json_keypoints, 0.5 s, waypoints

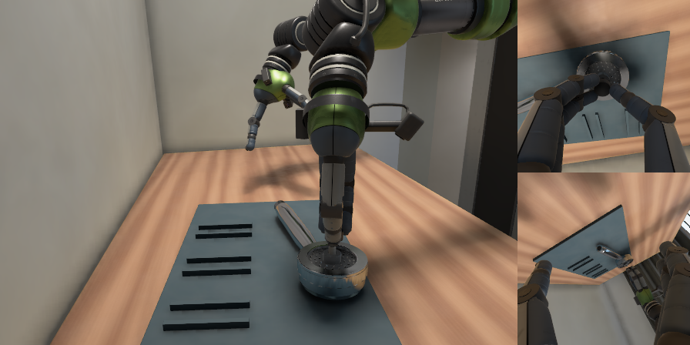R 485 15 132, 2 67 -74, -85 41 35, 126, tips 0 -75 145, 12 74 147, -12 74 147. L 519 368 88, 0 0 -100, 44 90 0, 12, tips 0 16 145, 12 -14 147, -12 -14 147. Camera 671 728 268, -18 -94 -29, -98 19 -4
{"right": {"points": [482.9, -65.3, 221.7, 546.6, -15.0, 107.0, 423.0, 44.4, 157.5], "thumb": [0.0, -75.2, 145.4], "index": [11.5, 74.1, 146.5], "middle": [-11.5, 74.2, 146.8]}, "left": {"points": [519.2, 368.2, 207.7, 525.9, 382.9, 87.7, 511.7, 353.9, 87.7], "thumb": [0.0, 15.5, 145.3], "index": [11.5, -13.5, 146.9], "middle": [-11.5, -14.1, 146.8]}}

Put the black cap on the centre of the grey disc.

{"right": {"points": [482.9, -65.5, 221.7, 546.7, -14.6, 107.4, 422.6, 44.0, 157.5], "thumb": [0.0, -74.4, 145.5], "index": [11.5, 73.7, 146.8], "middle": [-11.5, 74.5, 146.3]}, "left": {"points": [521.1, 367.7, 192.4, 525.1, 377.0, 72.4, 516.3, 359.1, 72.4], "thumb": [0.0, 11.5, 144.0], "index": [11.5, -10.0, 145.6], "middle": [-11.5, -10.5, 145.5]}}
